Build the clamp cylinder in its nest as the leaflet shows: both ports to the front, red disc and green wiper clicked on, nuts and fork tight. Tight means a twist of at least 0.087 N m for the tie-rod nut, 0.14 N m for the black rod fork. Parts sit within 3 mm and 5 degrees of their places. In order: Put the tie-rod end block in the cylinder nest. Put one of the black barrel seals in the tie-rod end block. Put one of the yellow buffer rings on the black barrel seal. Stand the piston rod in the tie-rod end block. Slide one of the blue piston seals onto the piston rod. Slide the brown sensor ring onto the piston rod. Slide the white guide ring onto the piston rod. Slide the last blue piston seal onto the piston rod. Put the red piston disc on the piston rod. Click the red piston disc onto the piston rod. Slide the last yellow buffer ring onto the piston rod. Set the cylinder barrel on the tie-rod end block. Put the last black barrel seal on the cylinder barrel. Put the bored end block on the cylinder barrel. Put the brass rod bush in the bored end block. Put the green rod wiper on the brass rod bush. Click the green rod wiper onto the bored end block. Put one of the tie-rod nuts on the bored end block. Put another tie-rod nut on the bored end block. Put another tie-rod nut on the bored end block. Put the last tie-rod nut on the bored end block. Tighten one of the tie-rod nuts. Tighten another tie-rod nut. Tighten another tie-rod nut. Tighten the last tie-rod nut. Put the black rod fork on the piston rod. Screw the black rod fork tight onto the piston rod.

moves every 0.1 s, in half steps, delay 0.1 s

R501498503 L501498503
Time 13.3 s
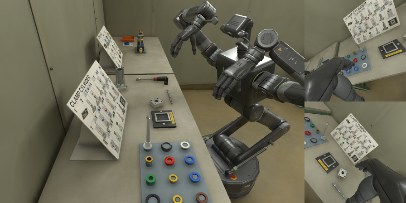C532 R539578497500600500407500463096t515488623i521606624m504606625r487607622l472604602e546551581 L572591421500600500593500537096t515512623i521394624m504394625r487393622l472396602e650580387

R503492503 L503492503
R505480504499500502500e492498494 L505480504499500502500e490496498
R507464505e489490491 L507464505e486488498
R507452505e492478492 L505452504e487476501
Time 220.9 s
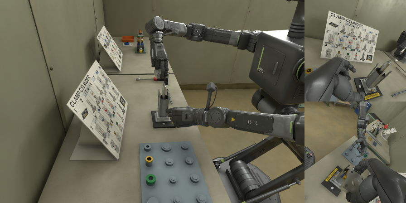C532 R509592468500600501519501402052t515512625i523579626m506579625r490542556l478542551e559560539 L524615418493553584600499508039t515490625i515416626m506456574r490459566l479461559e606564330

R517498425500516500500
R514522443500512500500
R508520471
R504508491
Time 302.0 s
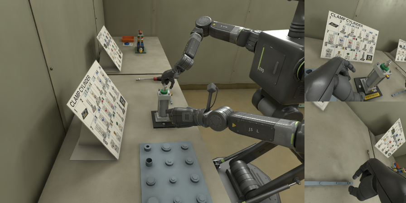C532 R524644528511597523409501542010t515529625i515564626m507544574r490540566l479539560e577558568 L524615418493553585600500508040t515491624i515415625m507456574r490459566l479461560e608571329

hold
R503496499
hold
hold
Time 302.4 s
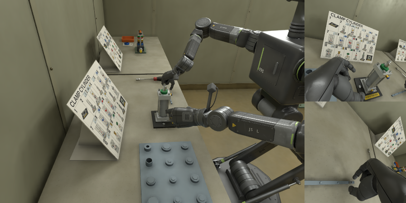C532 R524645528511597523409500542010t515529625i515564626m507544574r490540566l479539560e577560568 L524615418493553585600500508040t515491624i515415625m507456574r490459566l479461560e608571329

hold
R501498498
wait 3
R501512503500502500500
R500524504t500504500i500495500
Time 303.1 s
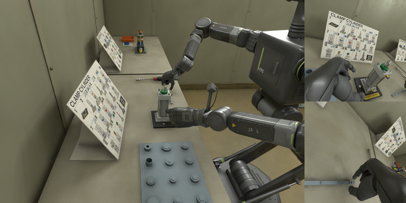C532 R524645528511597523409500542010t515529625i515564626m507544574r490540566l479539560e576560568 L524615418493553585600500508040t515491624i515415625m507456574r490459566l479461560e608571329

R500520504t500506500i500493500
R499506502t500506500i501493500
Rt500506500
Rt500504499i501495498l500500499
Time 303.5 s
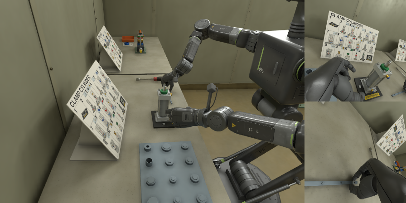C532 R524648529512597523410501543002t515534625i516558626m507544574r490540566l479539560e576562567 L524615418493553585600500508040t515491624i515415625m507456574r490459566l479461560e608571329

Rt501507498i501491497m500500497r500501498l500500498
Rt501505498i501493498r500500497l500500497
R502492501t501506498i501493498m500500497
R503484499t501505499i501495499m500500497r500500497l500500497
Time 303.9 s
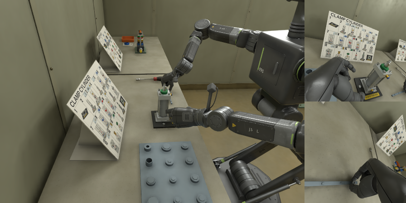C532 R524648529511597523410500543000t515535625i516556626m507544572r490540564l479539558e576562567 L524615418493553585600500508040t515491624i515415625m507456574r490459566l479461560e608571329

R503472499m500500497l500501498
R503468499
R502474501r500501499
hold
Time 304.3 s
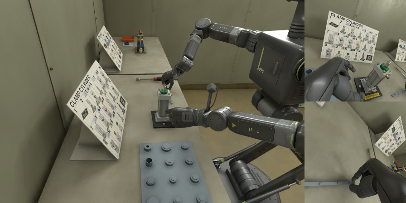C532 R524644529511597523410500543000t515535625i516556626m507544569r490540561l479540555e577561568 L524615418493553585600500508040t515491624i515415625m507456574r490459566l479461560e608571329

hold
Rt500503499i500496499
Ri500497499m500500501r499500501l500500501
R500486480500502500500t501502499m500500502
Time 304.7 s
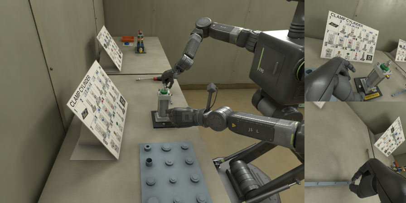C532 R524643529512597523410501543000t515535625i516556626m507544568r490541561l479540555e577560569 L524615418493553585600500508040t515491624i515415625m507456574r490459566l479461560e608571329

R493466445500506500500r500500502l500499502e464484456
R489448415502510501500i500498499m500500502r500500502e451476438
R489440404502510501500t501505498i501495498e448476428
R491442403500510500500m500500499r500500499l501500499e453478426
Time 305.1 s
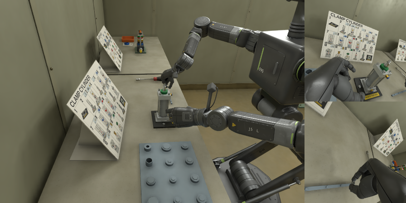C532 R523637520512597523411500546001t515534624i516556626m507544570r490541563l478539557e572557562 L524615418493553585600500508040t515491624i515415625m507456574r490459566l479461560e608571329

R490442407500510500500t500505499e459474424
R490440407500510500500m500500498r500500498l501501498
R492442407500510500500
R492444407500510500500
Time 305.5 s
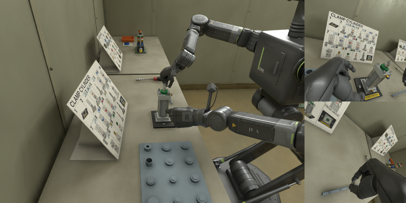C532 R521626500514597522415500552000t515534624i516556625m507544569r490541562l479540556e563552546 L524615418493553585600500508040t515491624i515415625m507456574r490459566l479461560e609571329

R489442408500510500500
R490442407500510500500e481472407
R490442407500510500500e492454401
R489442408499510502500e498456399
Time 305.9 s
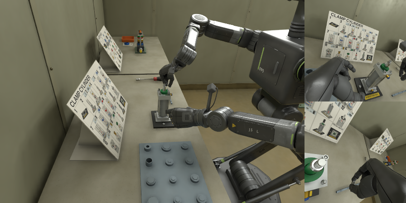C532 R519615481516596521419500558000t515534625i516556625m507544569r490541561l479540555e558549528 L524615418493553585600500508040t515491624i515415625m507456574r490459566l479461560e608571329

R489440408499510502500
R493462425499508502500
R496498453
R498520480500502500500
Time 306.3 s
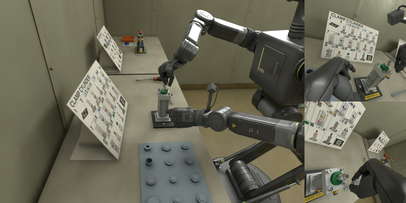C532 R517604462516597520423499564000t515534625i516556625m507544569r490541561l479540555e558543509 L524615418493553585600500508040t515491624i515415625m507456574r490459566l479461560e609571329

R500516496
hold
hold
hold
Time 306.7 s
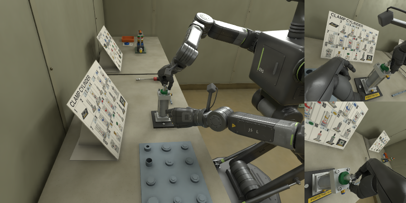C532 R516607460517596520424499565000t515534625i516556625m507544569r490541561l479540555e558545506 L524615418493553585600500508040t515491624i515415625m507456574r490459566l479461560e608571329

hold
hold
hold
R502498505
hold
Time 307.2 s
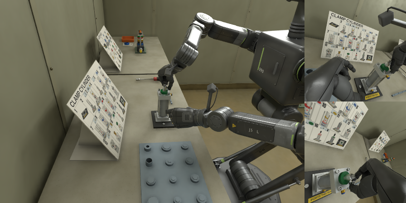C532 R516607460517596520424499564000t515534625i516556625m507544569r490541561l479540555e558545506 L524615418493553585600500508040t515491624i515415625m507456574r490459566l479461560e609571329

hold
Rt501506498i500496499m500500499
hold
R502498501
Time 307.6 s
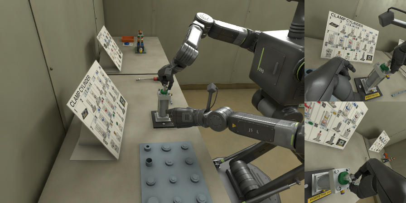C532 R516607460516597520424499565000t515535624i516556626m507544569r490541561l479540555e558545506 L524615418493553585600500508040t515491624i515415625m507456574r490459566l479461560e609571329

R502500501498500499500
R502504501
R502504501
R502504501
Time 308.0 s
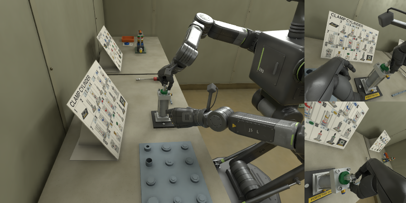C532 R516608460517597520424500565000t515536624i516557626m507544568r490541561l479540555e557545506 L524615418493553585600500508040t515491624i515415625m507456574r490459566l479461560e608571329

R504504502
R503504503
hold
hold
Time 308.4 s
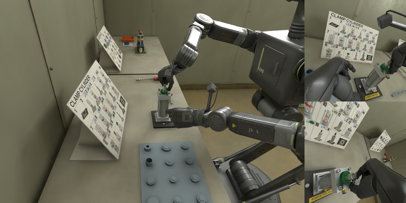C532 R516609460517597520424500564000t515536624i516557626m507544568r490541561l479540555e557546506 L524615418493553585600500508040t515491624i515415625m507456574r490459566l479461560e608571329

hold
Rt500502499i500497499
Rt500501500i500501500
Rt500499500
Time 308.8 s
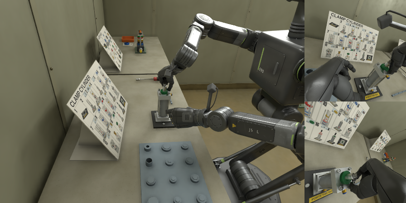C532 R516609460517597520424500565000t515535624i516557626m507544568r490541561l479540555e557546506 L524615418493553585600500508040t515491624i515415625m507456574r490459566l479461560e608571329

Rt500498500i500502500
Rt500497500i499502500
Rt500497500i499503500
R502498501t500497500i499504500
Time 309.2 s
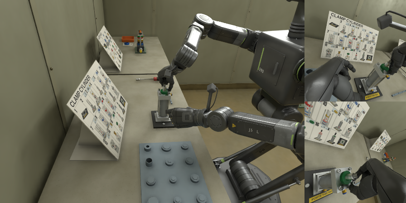C532 R516609460517597520424500565004t515533624i516559626m507544568r490541561l479540555e557546506 L524615418493553585600500508040t515491624i515415625m507456574r490459566l479461560e608571329

Ri499505500m500500502r500500501l500500501
Rt501500500i499503499r500500502l500500502
Rt500501500l500499503
Rm499500502r500500502
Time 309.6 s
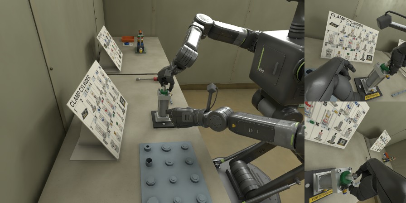C532 R516609459517597520424500565008t515531624i515563625m507544570r490541563l479540557e557546506 L524615418493553585600500508040t515491624i515415625m507456574r490459566l479461560e608571329

Ri500500501m499500502r500500502l500500502
Rr500500502l500500502
Rt500499500m500500502
Ri500499499m500500502r500499501
R503494503
R503472503m500500501
R503448503m500500501
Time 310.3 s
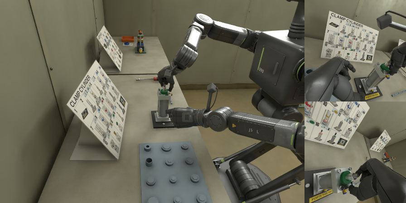C532 R516609460517597520424500564007t515530624i515562625m506544573r490540566l478539560e557546506 L524615418493553585600500508040t515491624i515415625m507456574r490459566l479461560e609571329

R501436503e511464500
R503438503
R503460503
R501482503
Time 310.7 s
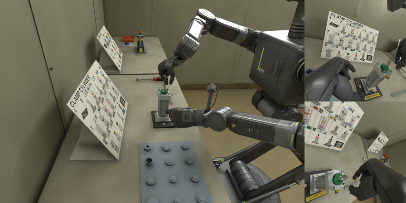C532 R516598460517597520424500565008t515530624i515562625m506544574r490540566l478539560e559540506 L524615418493553585600500508040t515491624i515415625m507456574r490459566l479461560e609571329

hold
hold
hold
Li500499500
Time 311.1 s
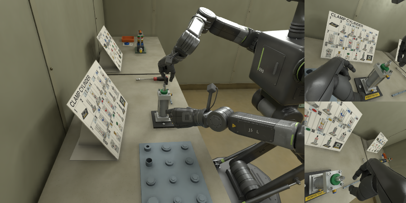C532 R516596460517597520424500565008t515530624i515562625m506544574r490540566l478539560e559539506 L524615418493553585600500508040t515491624i515415625m507456574r490459566l479461560e608571329

Lt500505501i502494501m499500512
Lt500512501i505490501m498486535
Lt500518499i506483499m499463547
Lt500516498i506485498m501442538
Li505489498m501456518
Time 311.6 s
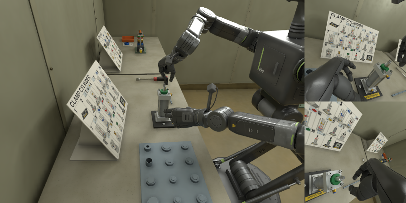C532 R516596460517597520424500565008t515530624i515562625m506544574r490540566l478539560e559539506 L524615418493553585600500508072t515505625i520402626m505435617r490459566l479461560e608571329

Lm501473502
Li501499500m500488499
hold
Rt500499501i500503501
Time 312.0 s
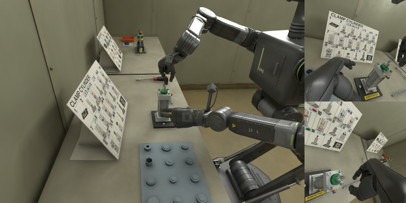C532 R516596460517597520424500565008t515530624i515562625m506544574r490540566l478539560e559539506 L524615418493553585600500508096t515512623i524394624m506396625r490459566l479461560e608571329

Rt500490502i499513502
Rt500475502i499528502
Rt500464499i499533499
Rt500468497i500531496
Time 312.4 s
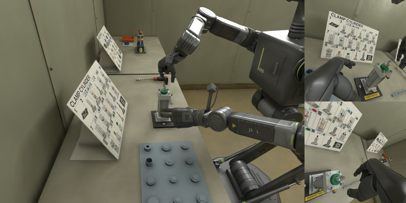C532 R516596460517597520424500565032t515515627i514582628m506544574r490540566l478539560e559539506 L524615418493553585600500508096t515512623i524394624m506394625r490459566l479461560e608571329

Rt501479496i501518496
Rt500490498
hold
Rt500499500
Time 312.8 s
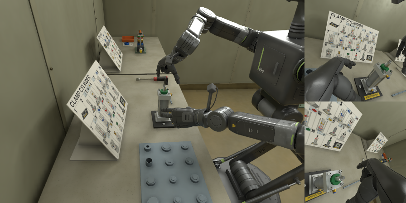C532 R516596460517597520424500565072t515488623i515605624m506544574r490540566l478539560e559539506 L524615418493553585600500508096t515512623i524394624m506394625r490459566l479461560e608571329

hold
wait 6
R499500502498484499500t500503501i500498501 L484498539511500500500t500494501i500505501m500505500
R497500501494468498500i500495502 L463500576523500503500t500491501i500508501m500508500
R495500502494460498500t500504501 L455502596527500503500i500512501m500512500
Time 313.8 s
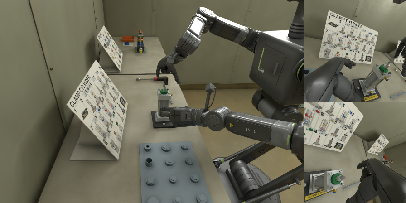C532 R516596459516597520419501559071t515489623i515605624m506544574r490540566l478539560e559539507 L522615422493549587600500508096t515509624i523397625m506396625r490459566l479461560e607573330

R494500504494460499500t500504501i500493501 L458500593527498503500t500494500i500505500m500505500
R497500503494460499500t500505501i500496501 L471498577519498502500t500495500i500504500m500505500
R497498501493460497500t500506501i500496501m500500499r500500499l501500499e502498540 L486498564t500494501
R498498499494460498500t500502500i500499500m500499500r500500501l501500500 L493496551t501485501i500507501m500508500r500500498l500500498
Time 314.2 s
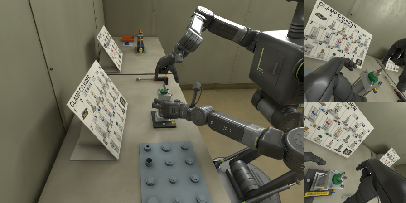C532 R514597460512597520406504534062t515494625i515598626m506544574r490540566l478539560e559539515 L514615439493535593600499508080t515500624i523406626m506405625r490459566l479461560e597589340

R497500501494458499500t500503499i500497499m500499500 L497496549502500501500t500497500i500501500m500501500r500501500l500501500
R497502503493458497500t500502499m500500501r500500501 L497498532t500492500i500504500m500504500r500500499l500500499
R494500504493460497500t500506500i500497500 Lt500507499i500498499m500498500r500500501l500500501
R495500502494460498500t500505500i500495499m500501500e506506542
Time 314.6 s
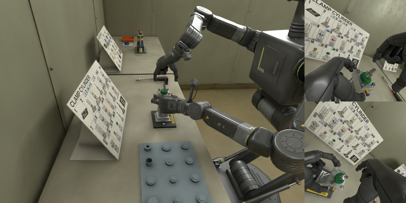C532 R513597460508598519400507505055t515498624i515594625m506543575r490540566l479539560e560539523 L513615447493534594600500508067t515492625i523410626m506409625r490460565l478461559e594596347

R497500501494460499500t500506498i500494498
R497500501494460499500t500505496i500495496
R495500502493460497500t500505493i500495493
R495500502494460498500t500504493i500496492
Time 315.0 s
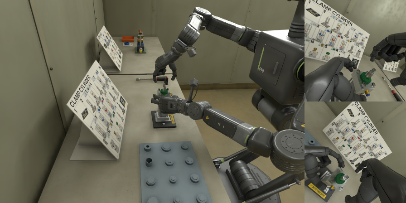C532 R512597459504598517403508477045t515506622i515587623m506544574r490540566l479539560e561541531 L513615447492534594600500508075t515498624i523408625m506408625r490459566l478461559e594597347

R495500502494460498500t500505491i500496492
R497500501494460499500t500505491i500496492
R495500502493462497500t500506492i500496493e504518526
R495500502493460497500t500506494i500495494
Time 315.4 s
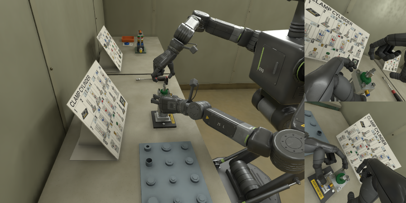C532 R510598459501599514414508450035t516512611i516581612m506544574r490540566l479539560e561545538 L513615447492534594600500508075t515498624i523408625m506408625r490459566l478461559e594597347

R495500502494460498500i501495497 L504498502
R495502502494460499500t501504498i501496499
R496500500492460499500t501505499i501495500
R496500500493460497500t501505500i500495500
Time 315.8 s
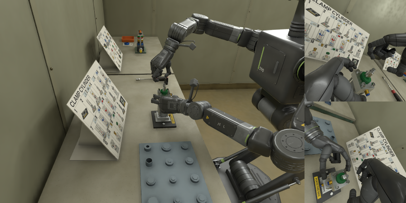C532 R509598459500600510431507428027t516518607i517575608m506544574r490540566l479539560e562549542 L513615447492534594600500508075t515498624i523408625m506408625r490459566l478461559e594596347

R495500502494460498500i500495500
R495500502494460498500i500495500
R495500502494460499500t501504500i501495500
R495500502494460499500t501507500i501495500
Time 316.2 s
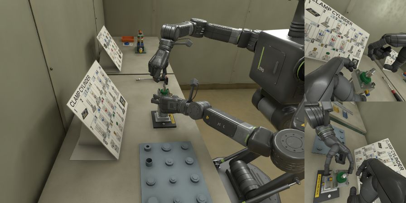C532 R507599459500600505454504411019t517523607i517569608m506544574r490540566l479539560e561555543 L513615447492534594600500508075t515498624i523408625m506408625r490459566l478461559e594596347

R496500500494460498500t500500499i500498499r500500499
R496500500494460498500t500502499i501496499m500500497r500500497l500500498e490518478
R496502500494462498500t500501500i500495500m500499500r500501500l499500500
R497500501496474498500r500500501
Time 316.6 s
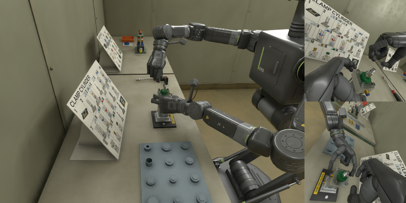C532 R506599459500600501480501402013t517526606i518565607m506544573r490540565l479539559e560560540 L513615447492534594600500508075t515498624i523408625m506408625r490459566l478461559e594597347

Rt500504500m500500502l500500501
Rt500504500i500499500
Rt500504500
Rt500500499i500498499m500500499r500500499
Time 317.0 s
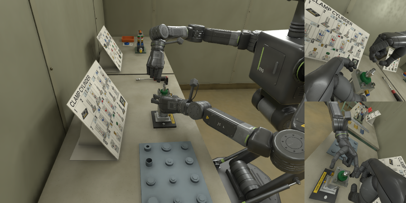C532 R506600459501600500489500401007t517531606i518562608m506543574r490540566l479539560e559561538 L513614447492534594600500508075t515498624i523408625m506408625r490459566l478461559e594597347

R502502501t500501500i500499500m500501500r500501500 L501498503
R502510501t501502499i501497499m500500499r500500499l500500499 L502498505
R502518501t500501500i500501500m500500501r499500500l501500500 L501498507t500494500i500506500m500505500
R502520501t500501500
R504518502 Lt500494500i500506500
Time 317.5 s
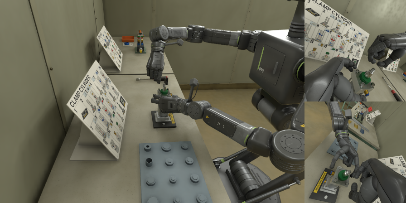C532 R506602459501600500488500401004t518533606i519560607m506544574r490540566l479539559e559563538 L513615448492534594600500508074t515497624i523409625m506409625r490459566l478461559e594597347

R504518502501500503500 Lt500494500i500506500m500505500
R503520499 Lt500495500i500506500m501505500
R503520499 Lt500495500i500506500m501505500
R503520499500502500500r501500500 Lt500496500i500505500m500505500
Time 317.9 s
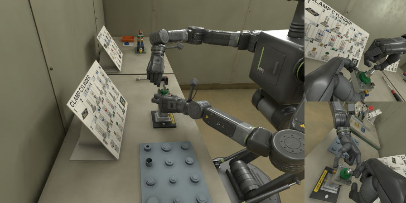C532 R506606459500600500488500401005t518533606i518562608m506543575r490540566l479539560e559565539 L513615448492534594600500508059t515490624i523417625m506415625r490459566l478461559e594597347

R504518502 Lt500501500i500500501m500505500
R504514502 Lt500499500i500501500m500501500
R502506501 Lt500486499i500507500m500506499r500500499l501500499
Lt501471495i499514498m499512497r500500497l501500497
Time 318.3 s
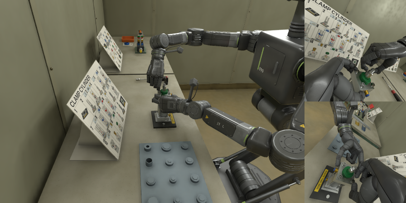C532 R506610459500600500487500401005t518533606i518562608m506543575r490540566l479539560e559567539 L513615448492534594600500508057t515490624i524418626m506419626r490459566l478461559e594597347

Lt502463491i499519497m499517495
Lr500500497
Lt503464490i498520496m500519495r500500497l501500498
Ll501499498
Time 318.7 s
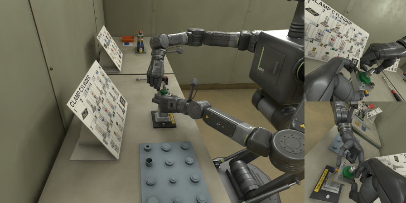C532 R506610459500600500487500401005t518533606i518562608m506543575r491540566l479539560e559567539 L513615448492534594600500508052t515486624i524419625m506419625r490460562l479461556e594597347

Lr500500497l501499498
Lr500500497l500500498
hold
R503496499 Lr500499497l500500498
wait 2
